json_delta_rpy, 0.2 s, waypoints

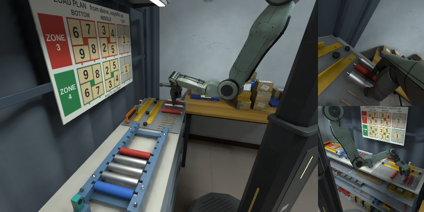R 619 103 921, 6 -5 -100, 77 -63 8, 20, tips 19 29 149, 20 83 150, 8 53 89, -13 48 79. Base. Camera -343 676 1385, 83 -38 -41, -41 -91 2

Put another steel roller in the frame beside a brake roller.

{"arm": {"position": {"x": 0.0, "y": -0.2, "z": -25.8}, "thumb": {"thumb_x": 0.1, "thumb_y": -0.1, "thumb_z": 0.0}, "index": {"index_x": -0.5, "index_y": 0.5, "index_z": -0.1}, "middle": {"middle_x": -0.1, "middle_y": -0.3, "middle_z": -0.1}, "ring": {"ring_x": 0.0, "ring_y": 0.0, "ring_z": 0.1}}}
